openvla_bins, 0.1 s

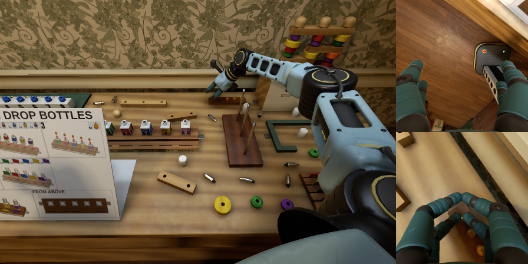R 58 -172 796, -50 34 80, 50 -64 58, 0, tips 19 -7 130, 19 6 130, -19 8 131, -19 -9 131. L -487 220 174, 0 67 74, 86 -37 34, 112, tips 19 66 131, 19 -66 131, -19 -66 131, -19 66 131. Base. Head -30 48. Camera 518, 0 -67 -74

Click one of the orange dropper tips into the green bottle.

120 124 117 128 128 128 0 128 128 128 128 128 128 128 128 128 128 128 128 128 128 128 128 128 128 255 128 128 128 128 128 128 128 128 128 128 128 128 128 128 128 128 128
